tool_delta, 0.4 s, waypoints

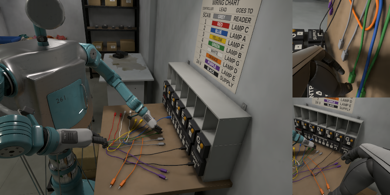R -180 397 430, -6 85 52, 97 -8 24, 96, tips 15 -12 123, 21 106 124, 4 106 125. L 97 664 872, 61 74 29, -43 0 90, 14, tips 15 -26 125, 15 -68 126, 7 -43 74. Base. Camera 692, 1 46 89, 100 -3 0

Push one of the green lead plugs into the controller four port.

R500500500t500500500 L509501511500500500499t500500500i500500500m500500499 B500500500
